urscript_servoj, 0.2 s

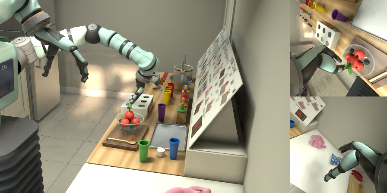R joints 112 85 -67 99 -120 107 -173, 480 -290 463, 0 0 -100, 100 0 0, 81, tips 13 -10 103, 18 89 104, 3 90 105. L joints 102 55 -116 64 155 -113 136, 513 326 154, -42 -42 -80, 6 -90 44, 5, tips 12 -27 104, 13 -52 106, 5 -37 62. Torso joints 284. Base. Camera 795 -970 697, -16 92 -36, 98 18 3
servoj([1.9598, 1.4854, -1.1674, 1.7351, -2.0975, 1.8719, -3.0114]) # right
rq_move(0) # right
set_thumb([0.013, -0.010, 0.103]) # right
set_index([0.018, 0.089, 0.104]) # right
set_middle([0.003, 0.090, 0.105]) # right
servoj([1.7805, 0.9577, -2.0162, 1.1119, 2.7024, -1.9769, 2.3774]) # left
rq_move(239) # left
set_thumb([0.012, -0.027, 0.104]) # left
set_index([0.013, -0.052, 0.106]) # left
set_middle([0.005, -0.037, 0.062]) # left
set_torso([0.284])
set_base([0.000, 0.000, 0.0000])

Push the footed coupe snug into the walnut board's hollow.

servoj([1.8057, 0.9414, -2.0187, 1.0083, 2.7644, -2.0745, 2.3552]) # left
set_thumb([0.013, -0.027, 0.105]) # left
set_base([0.000, 0.000, -0.0005])
